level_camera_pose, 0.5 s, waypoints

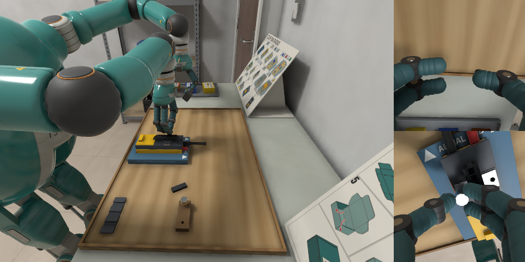R -92 341 561, 0 100 0, -37 0 -93, 7, tips 0 -12 145, 12 12 146, -12 12 146. L -63 314 777, 0 100 0, -100 0 3, 25, tips 0 21 129, 12 -20 131, -12 -20 130. Base. Camera 430, -1 54 84, 100 2 0
R477585390500600500463500407007t500500500i500500500m500500500 L484579444500600500400500503025t500500500i500500500m500500500 B500500500

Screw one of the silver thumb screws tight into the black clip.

R477585390500600500413500450000t500512495i500491496m500491497
